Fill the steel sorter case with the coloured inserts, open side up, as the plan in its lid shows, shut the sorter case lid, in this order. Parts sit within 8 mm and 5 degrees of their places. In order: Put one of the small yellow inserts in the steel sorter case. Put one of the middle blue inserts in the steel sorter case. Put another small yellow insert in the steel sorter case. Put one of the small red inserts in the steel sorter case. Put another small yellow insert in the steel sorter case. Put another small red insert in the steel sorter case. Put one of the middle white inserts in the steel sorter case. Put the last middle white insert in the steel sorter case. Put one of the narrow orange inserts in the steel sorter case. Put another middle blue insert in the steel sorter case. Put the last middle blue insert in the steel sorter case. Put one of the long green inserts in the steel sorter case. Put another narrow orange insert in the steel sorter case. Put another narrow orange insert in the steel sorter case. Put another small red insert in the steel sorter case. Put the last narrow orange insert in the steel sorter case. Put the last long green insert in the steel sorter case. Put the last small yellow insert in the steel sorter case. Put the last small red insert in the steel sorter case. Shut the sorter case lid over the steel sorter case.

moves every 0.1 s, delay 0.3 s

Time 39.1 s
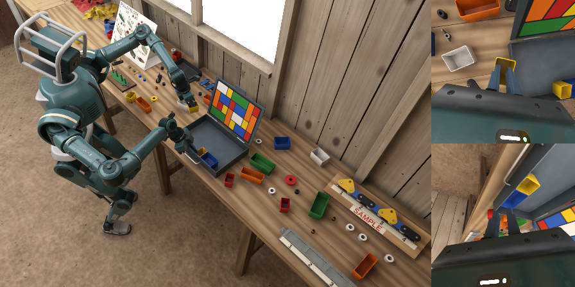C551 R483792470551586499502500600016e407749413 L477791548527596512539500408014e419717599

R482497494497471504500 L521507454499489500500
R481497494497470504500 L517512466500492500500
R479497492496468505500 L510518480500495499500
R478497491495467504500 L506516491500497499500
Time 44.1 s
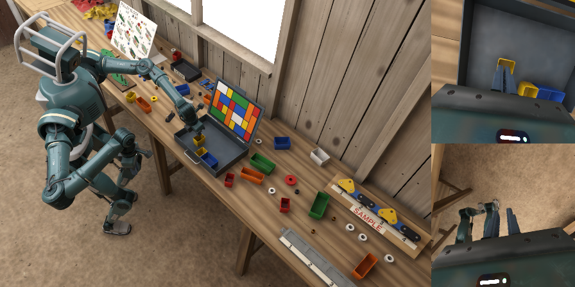C551 R421780438500600500498500400016e369743388 L485803517522596520568500426003e424734560

L483499564501498500500
L484501565502498499500
L484501565502498499500
L484500564501497499500e476502556
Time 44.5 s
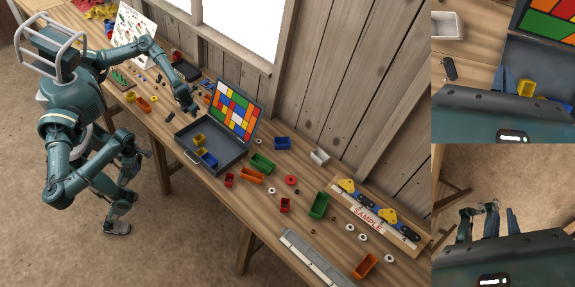C551 R421780438500600500498500400016e368743388 L479797543523595521569500428003e422720587

L484500564501497499500e473509555
L484500564502498499500e470516553
L484500563502498499500e466516549
L484500563502497499500e463518544
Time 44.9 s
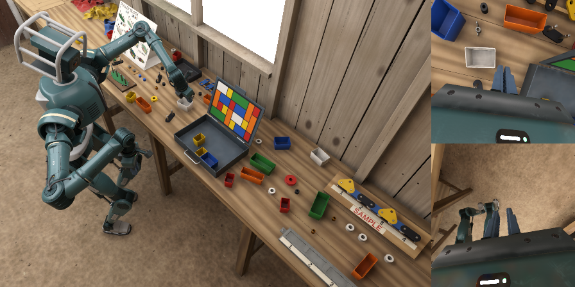C551 R421780438500600500498500400016e368743388 L471797572524594524572499430003e413718612

L484500564502497499500e460520540
L485500564502497499500e457521536
L485499564502497499500e457521530
L484499563502498499500
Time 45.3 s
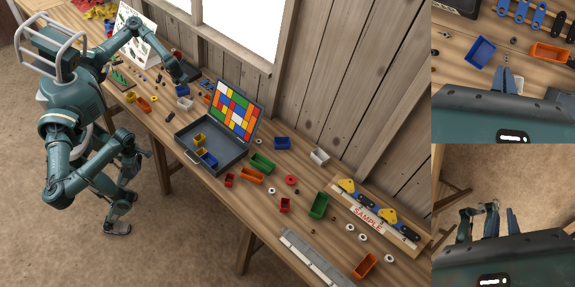C551 R421780438500600500498500400016e368743388 L464797600525593527574499433003e398725634

L484500563502498499500
L484500563502497499500
L485499564502497499500
L485499564502498499500
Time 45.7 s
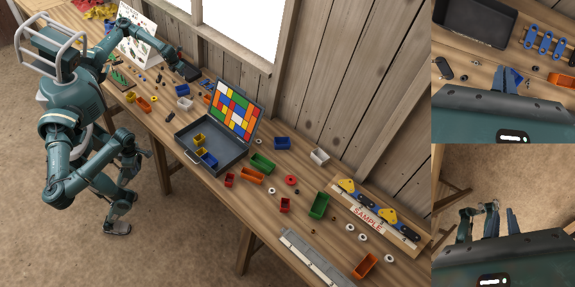C551 R421780438500600500498500400016e369743388 L456797628525592530576500436003e378734648

L485500564502498498500
L484501564502498499500
L485502563502498499500
L487506563502498499500
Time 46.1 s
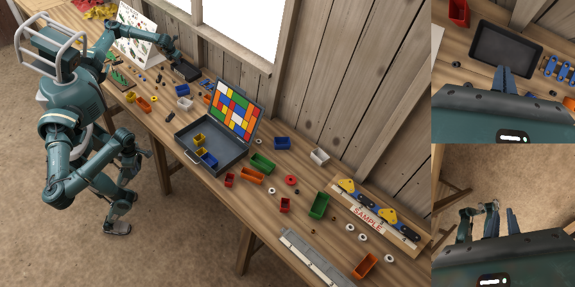C551 R421780438500600500498500400016e369743388 L449797657526591533579500438003e362742653

L490511559
L496516543501499499500
L502519526
L504512511
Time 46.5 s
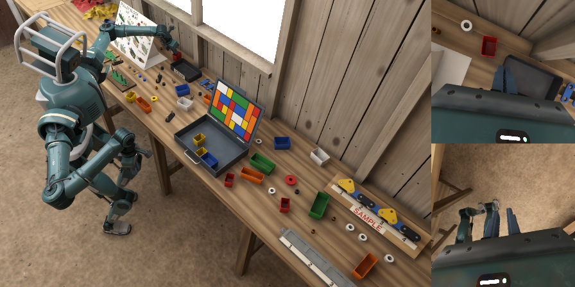C551 R421780438500600500498500400016e369743388 L442798685526590536580500441003e354746654

hold
hold
L500500499
L500501500500499500500
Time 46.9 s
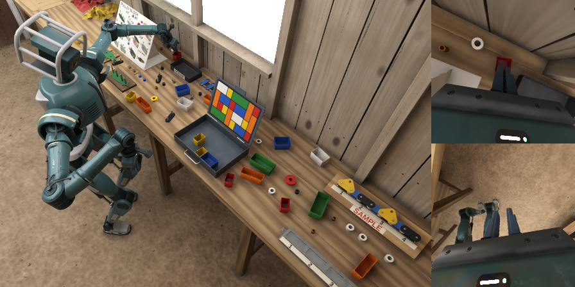C551 R421780438500600500498500400016e369743388 L441805699526589537581500441003e356745654

L502502501500496500500
L503504503500494500500
L502509503500496500500
L501513501
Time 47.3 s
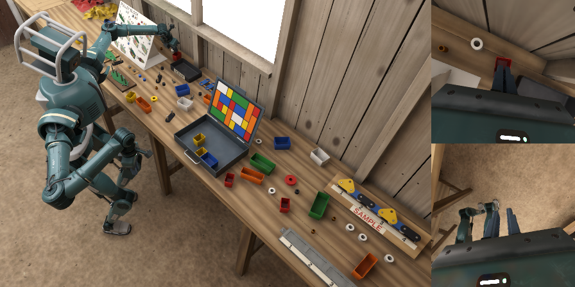C551 R421780438500600500498500400016e369743388 L441805699526589537581500442003e357745654

L500516500
L500515499
L500510499
L500505500500500500514
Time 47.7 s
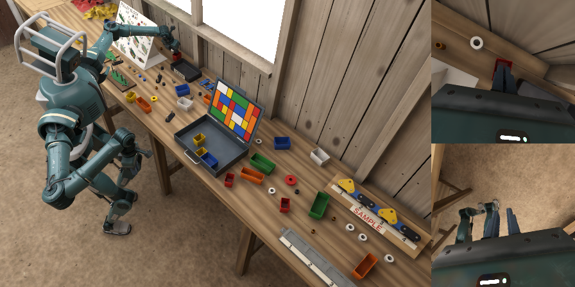C551 R421780438500600500498500400016e369743388 L442808700524589538584500446003e360744654

L500502500
hold
hold
hold
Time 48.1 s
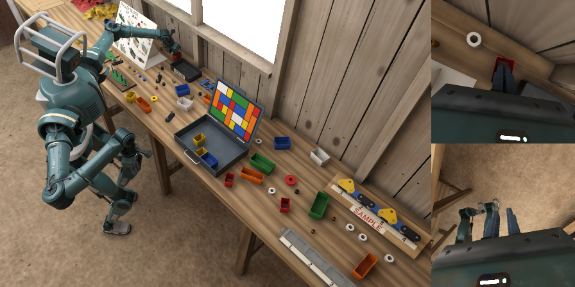C551 R421780438500600500498500400016e369743388 L442813699524589538585500447006e361745654

hold
L500492500
L500483500
L500472498503499502500
L500464494506498503500
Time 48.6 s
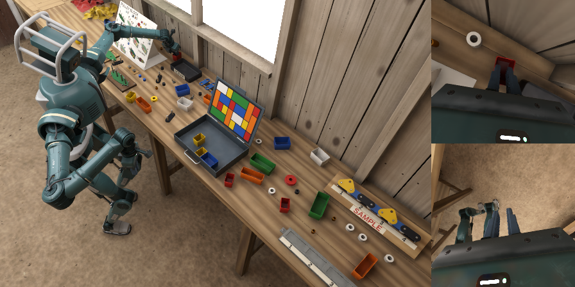C551 R421780438500600500498500400016e369743388 L442813699524589538585500447014e361745654

L502460482508498504500
L504461469510498505500
L508467455510498505500
L509475445509498504500
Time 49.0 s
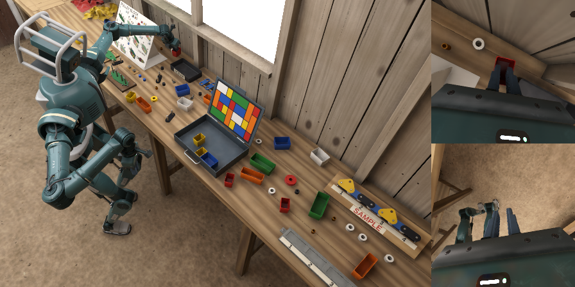C551 R421780438500600500498500400016e369743388 L442802698522588542585504448014e359744654

L510481440508498504500
L511485438506498504500e530485492
L511489437505499503500e535483489
L511490437505499503500e537484486
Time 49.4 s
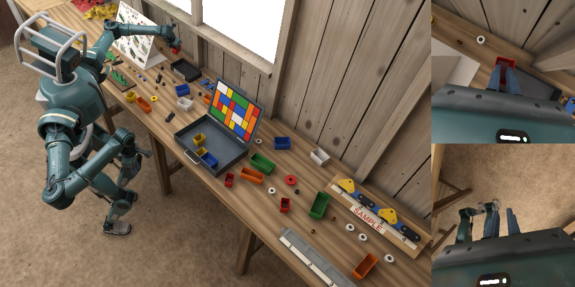C551 R421780438500600500498500400016e369743388 L445787680515582555586517452014e362742653

L511493436504499503500e542484481
L512493437504500502500e542483477
L512494436503500502500
L512495436502500502500e543479465
